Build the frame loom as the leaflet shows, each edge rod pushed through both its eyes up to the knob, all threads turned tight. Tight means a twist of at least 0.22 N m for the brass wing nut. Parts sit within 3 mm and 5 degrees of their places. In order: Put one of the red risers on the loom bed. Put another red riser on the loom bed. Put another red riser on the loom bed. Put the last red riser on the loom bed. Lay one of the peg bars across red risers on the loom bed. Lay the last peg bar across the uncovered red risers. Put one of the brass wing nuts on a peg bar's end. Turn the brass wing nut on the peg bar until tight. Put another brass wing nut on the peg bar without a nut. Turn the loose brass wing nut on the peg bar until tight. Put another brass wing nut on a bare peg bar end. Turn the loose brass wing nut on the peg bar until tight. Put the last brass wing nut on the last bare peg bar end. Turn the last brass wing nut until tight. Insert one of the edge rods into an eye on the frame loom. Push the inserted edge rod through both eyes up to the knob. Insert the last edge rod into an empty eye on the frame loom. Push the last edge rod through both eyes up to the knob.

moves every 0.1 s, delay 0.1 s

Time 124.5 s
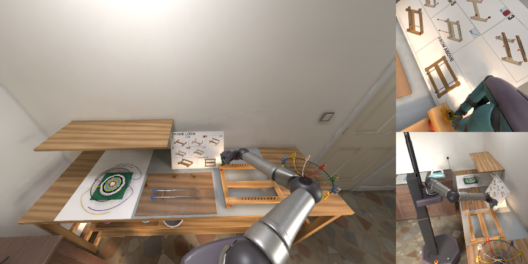C538 R549703415498600507441493581000t515537624i517551625m506544565r490542557l478541552e601622315

R500502498500510499500
R500501497500518499500
R501500497500520499500
R501500497500518500500
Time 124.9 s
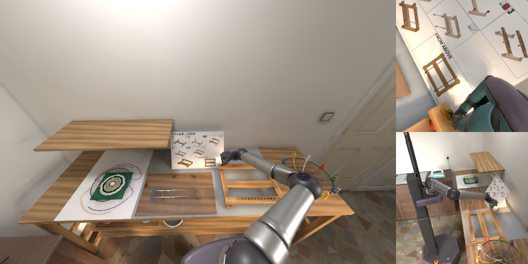C538 R549704415500600506452494587000t515537624i517551625m506544565r490542557l478541552e597611318

R501501496500514500500e469453518
R501500496500512500500e461452521
R498506494499511500500e441447529
R499504495499511500500t503509497i501495498r500501500e419444534
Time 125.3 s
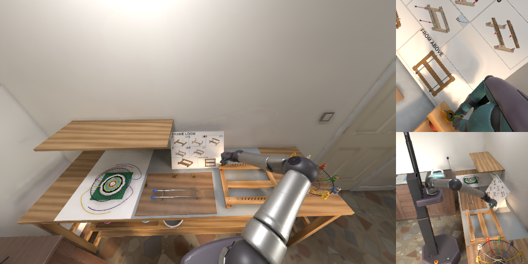C538 R549704414501600507466494594000t515538624i517552626m506544565r490542557l478541552e586595324

R500500496499511500500e411451533
R502496498500511500500e419464525
R502495499501512500500e434478518
R502496499501512500500e447487512
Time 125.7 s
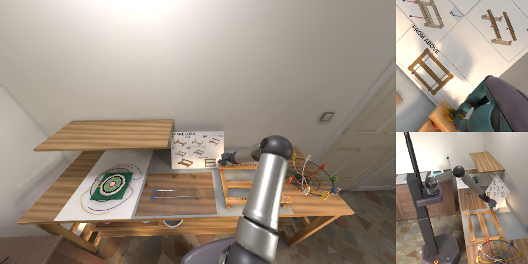C538 R550705413501600505478495597000t514539624i517552626m506544565r490542557l478541552e560582333

R502496499501512500500e455492509
R501496498501511499500e461494507
R501497497500514499500e454496507
R500498495500525499500
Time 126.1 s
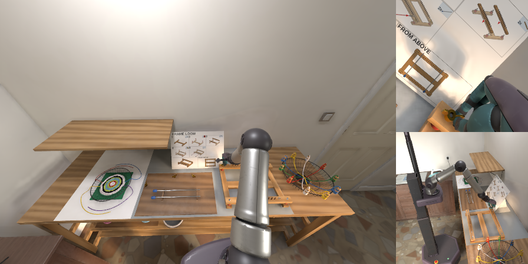C538 R550704413502600506491494599000t514538624i517551626m506544565r490542558l478541552e546579336

R501498494500536500500
R500497494500545499500
R499497493500554499500
R498497492501561499500
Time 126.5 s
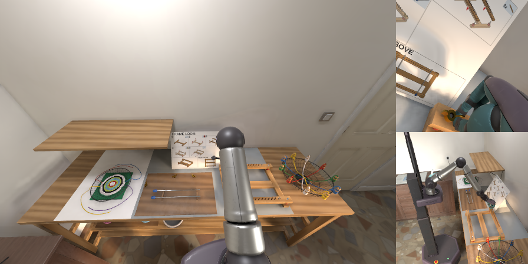C538 R551704411504600504529495595000t514538624i517551625m506544565r490542558l478541552e515583337

R496496492501567499500
R493496492501568499500e417563484
R492496494501552499500e449550489
Re477528495
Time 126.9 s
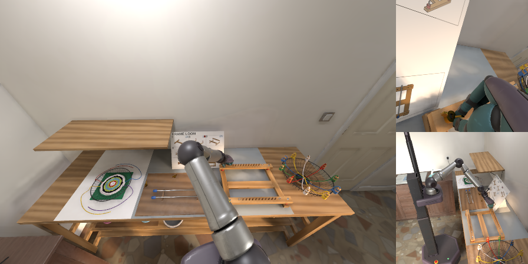C538 R550704409506600501585494552000t514538624i517551625m506544565r490542558l478541552e486600333

R498498497500512499500
hold
hold
hold
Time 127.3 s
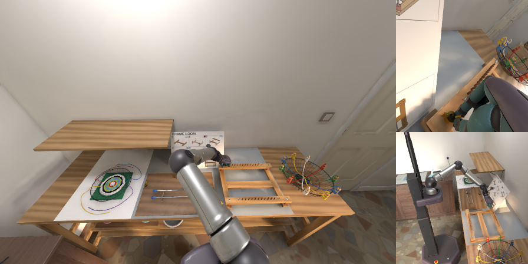C538 R549704408507600501593493536000t514538624i517551625m506544565r490542558l478541552e484603332

Rt502505499i500498500
Rt500501500i500500501
Rt500498500i500502501
Rt500496500i499503501
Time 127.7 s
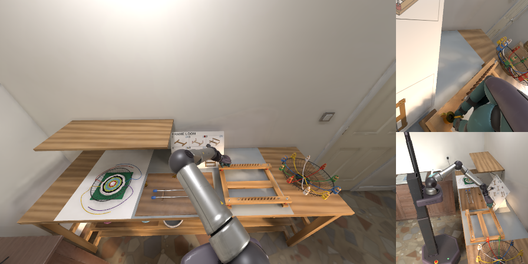C538 R549704408507600501593493536000t513537624i517552626m506544565r490542558l478541552e484603332

Rt501491500i499510501m500500502r500499502l500500501
Rt502486500i498519501m500499505r500498503l500499504
Rt501489500i498516500m500499507r500497504l500499503
Rt501497500i499507498m500500503r500498504
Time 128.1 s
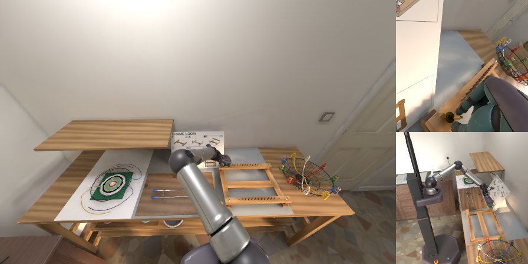C538 R549703408507600501593493536013t515526624i515564628m506543568r490541560l478540554e484603332

Rt500503500i500500498m500500502l500500502
Rm500500502r500500502
R501497500499490501500m500500502r500500502
R501491501498470503500m500500502l500500502
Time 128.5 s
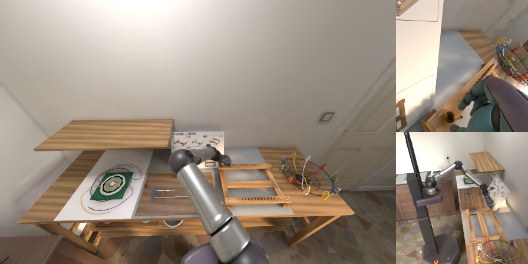C538 R549704408507600501593493536014t515526624i515567625m506543572r490539563l478540557e484602332

R501485501497451504500m500500502r500500502
R500483501496443505500r500501502l501499502
R498484502496442505500
R496487503496446504500
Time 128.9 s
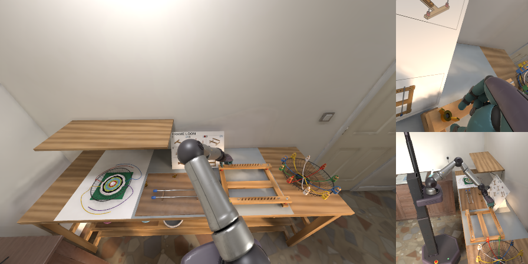C538 R549700409503600498564500576013t515527624i515567625m506543574r490540566l478539559e505582334

R496489504497450503500
R497491504497453503500
R497493503496454502500
R498494504496452502500e627520482
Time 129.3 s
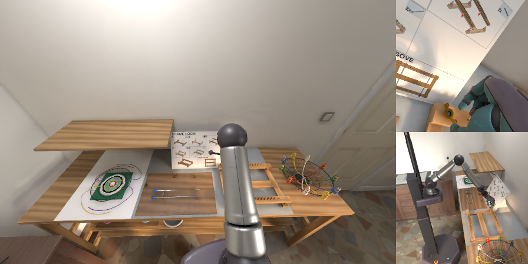C538 R547698409502600494513506599013t515527624i515567625m506543574r490540566l479539559e543573333

R498495504496450501500e619539480
R497496505495445500500
R497496504495438499500
R499497503495433498500
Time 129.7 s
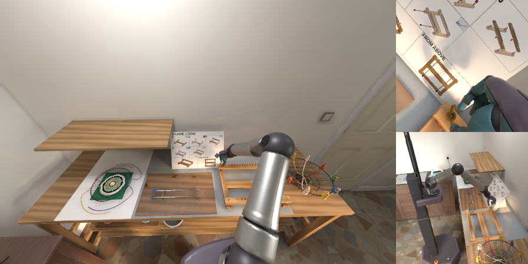C538 R545697411507599490458512590013t515527624i515567625m506543574r490540566l479539559e577588327

R500499500495430497500
R500505498496429498500
R499512496497432499500
R499517496498464500500
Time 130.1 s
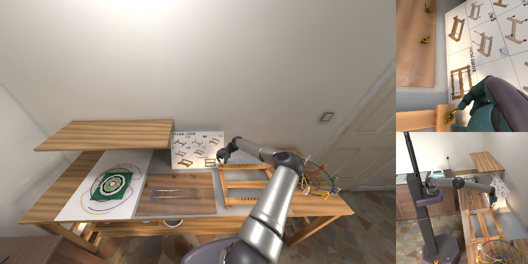C538 R545697412517598495408518534013t515527624i515567625m506543574r490540566l479539559e583609331

R499518498499507500500
R501513499500543500500e510484489
R502506500501561500500e507465487
R502501501501565500500
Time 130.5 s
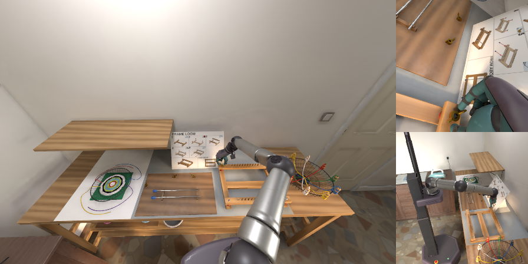C538 R545703411517598493409519537013t515527624i515567626m506543574r490540566l479539559e584608330

R502499502501564500500
R502499502501560500500i499499500
R502499501501556500500i499499500
R503498500501552500500
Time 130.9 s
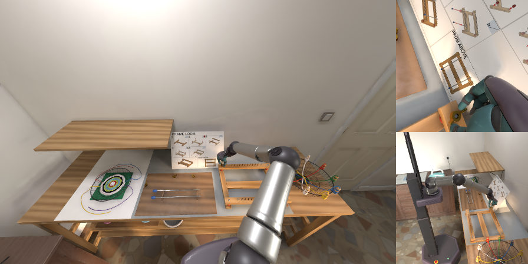C538 R546703412509598483455519587013t515527624i515567625m506543574r490540566l479539559e573590331

R503498500501549500500
R503498500501547500500
R502498500501547499500
R502498499501549499500
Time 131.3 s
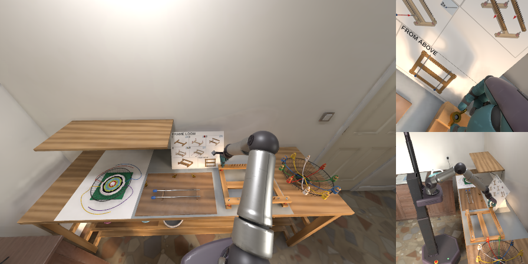C538 R546703412498598482507518598013t515527624i515566625m506543574r490540566l479539559e547580336

R502498499501553499500
R502498498501558499500
R502499497500563499500t501501500
R502499497500566499500t502501500e436530504
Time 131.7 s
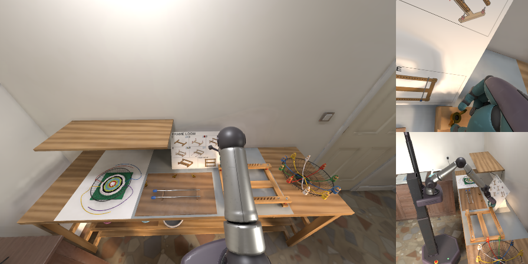C538 R546703411489598486561518577013t514526625i515566625m506543574r490540566l479539559e519582338

R501500497500568499500i499501500
R501500496500568499500
R500500496500569499500i500500499
R500501496500569500500t503501500i500499500
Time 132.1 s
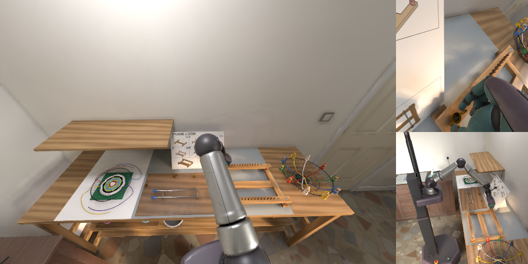C538 R546703411483599498597517514014t514527625i515567626m506543574r490540566l479539559e506593340

R500501496499567500500
R501501497499551500500
R502501497499530500500t503501500
R502501497499513501500
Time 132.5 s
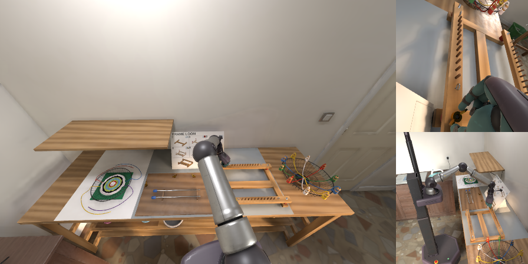C538 R546703411486599510585517450013t514527625i515567626m506543574r490540566l479539559e508603344

R502501497499504501500
Rt503501499
hold
hold
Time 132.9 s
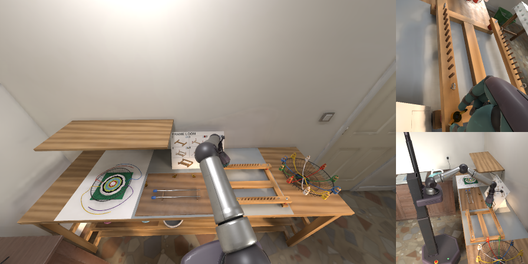C538 R546703411486599510581517444013t515527624i515566626m506543574r490540566l479539559e509604344

Re493509500
Re484515498
Rt502502500e477522497
R501500499e477525497
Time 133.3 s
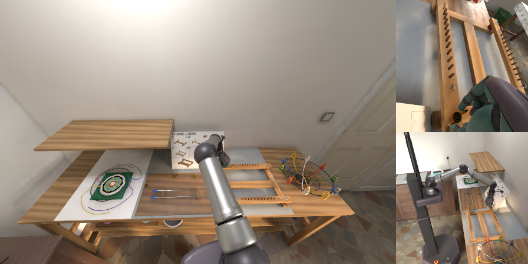C538 R546703411486599510581517444014t516526624i515566626m506543574r490540566l479539559e505607344

Re478527496
Re479531496
Rt501503500e482531496
Re484533496
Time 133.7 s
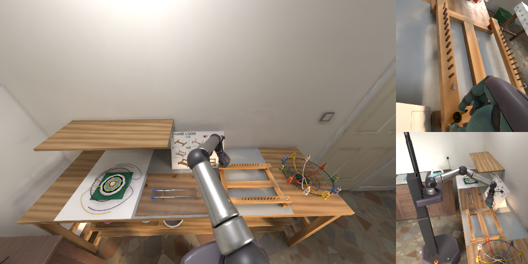C538 R546703411486599510581517444014t516526624i515566626m506543574r490540566l479539559e498616342

hold
Re490536496
Re492538496
Re493537495
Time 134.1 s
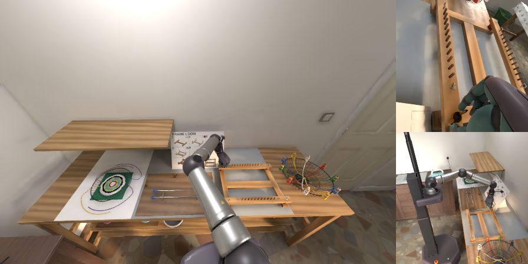C538 R547703411486599510581517444013t515527624i515566626m506543574r490540566l479539559e494627340

hold
Rt501502500
hold
hold
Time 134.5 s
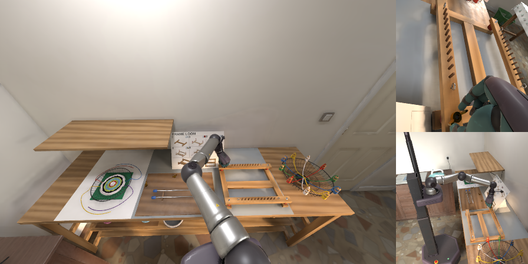C538 R546703411486599510581517444012t515527624i515566626m506543574r490540566l479539559e493632340

R502498500500476500500
R502496501500451500500e469495483
R501492502500431500500e462488479
R501488501500426500500t500501500
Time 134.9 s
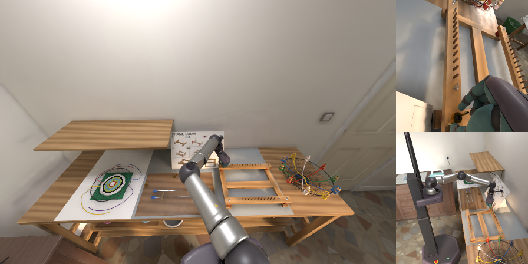C538 R546703411483598505594518471011t516528625i515566626m506543574r490540566l479539559e485630336

R502486501500426499500t499499500
R502486500500427499500e519399501
R500489500500430499500t499498500e551380508
R497491500500431500500e579378510
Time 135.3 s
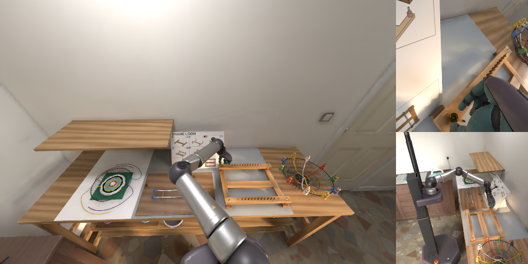C538 R548699411485598491586518547012t515528625i515566626m506543574r490540566l479539559e486607335

R493491502501431500500
R494494501501434499500
R496495501501436500500
R497496501501433500500
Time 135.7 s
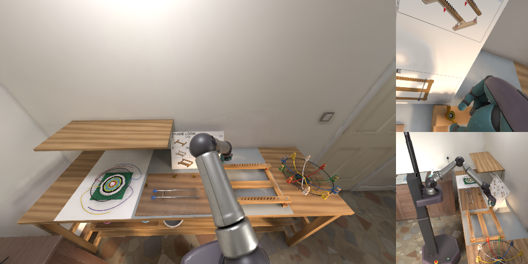C538 R546698411495598482530519594013t515527625i515566626m506543574r490540566l479539559e516580336

R498497501501428501500
R498498500501424501500e580509502
R498500499501422502500
R498506497500421502500
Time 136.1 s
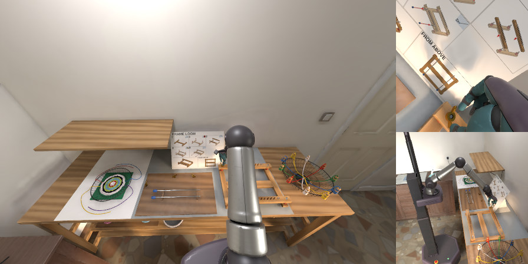C538 R546697412510598484454519587013t515527625i515566626m506543574r490540566l479539559e543579337

R499513496499422502500e529546516
R501518495499454501500e515536514
R501519497499500501500e502514506
R501514498500541501500e493490497
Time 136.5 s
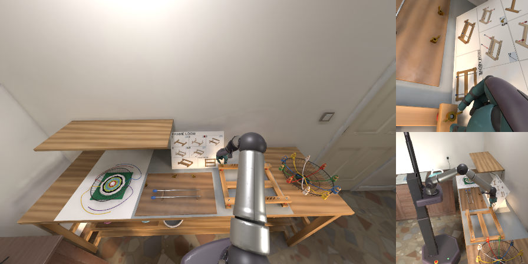C538 R546700411517598494408518534013t515527625i515566626m506543574r490540566l479539559e551590340

R501508499500563500500
R502503500501570500500
R503501501501571500500
R504500500501571500500
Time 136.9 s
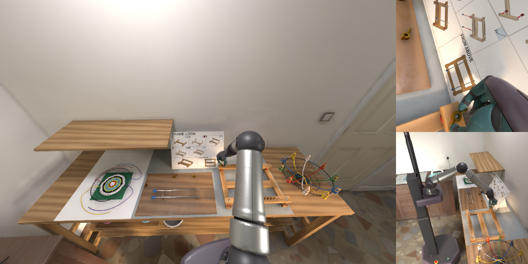C538 R546703411510598485447518583013t515526625i515566626m506543574r490540566l479539559e543583339

R504500500500570499500
R504499499500567499500
R503499499501564499500e387535498
R503498499501561499500
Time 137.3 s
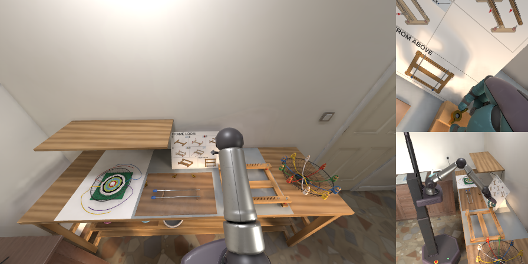C538 R546704411496598482520519596013t515526625i515566626m506543574r490540566l479539559e515585339

R503497499501561499500i500500499
R503496498501562499500
R503497497501565498500
R503497497501568498500
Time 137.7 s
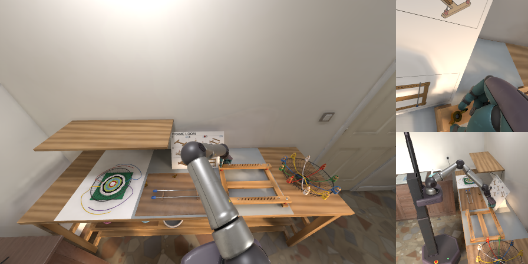C538 R547704411486598488577518562014t515527624i515567625m506543574r490540566l479539559e488605335

R503498496500571499500t501501500i500501500e489558501
R502499496501572499500t500506499i500497500m500500499r500500499
R501500496500572500500t501510498i501492499m500500497r500500497l500500498
R501500497500570500500t501514496i501488497l501500497
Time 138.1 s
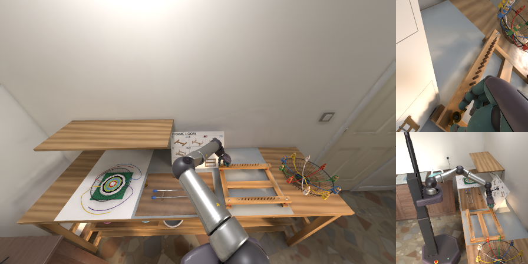C538 R547703411483599502598517490012t514528624i516567625m506543574r490540566l479539559e487621337

R501499498500552500500t502508498i501492498m500500497r500500497
R502499498500530500500t502502499i500497499m500500497r500500497l501501497
Rt502500501i500501501m500500497
Rt502499501i499503501m500500497r500500497l500500498
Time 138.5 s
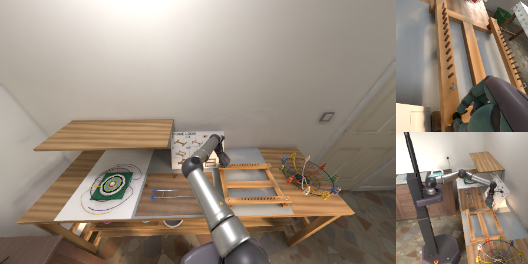C538 R546704410488599510579516440002t513535622i516560624m506543569r491540562l479540556e495624341

R501499500500501501500t502496501m500501498r499501498l499501499
Rt502495501i499503501m500501500r499501500
Rt502495501m500500502l500500502
Ri500502501m500500503r500500502
